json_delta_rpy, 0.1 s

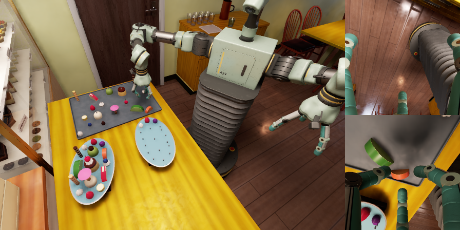R 347 -403 104, 0 0 -100, -76 65 0, 42, tips 0 -30 146, 25 15 146, -25 15 146. L 392 311 311, 0 0 -100, 35 -94 0, 142, tips 0 82 147, 71 -41 147, -71 -41 147. Base. Camera 925 107 766, -59 -32 -74, -51 86 4

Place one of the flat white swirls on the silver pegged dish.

{"right": {"position": {"x": -16.4, "y": -15.0, "z": -4.5}, "rotation": {"roll": 0.0, "pitch": -0.2, "yaw": 2.3}}}
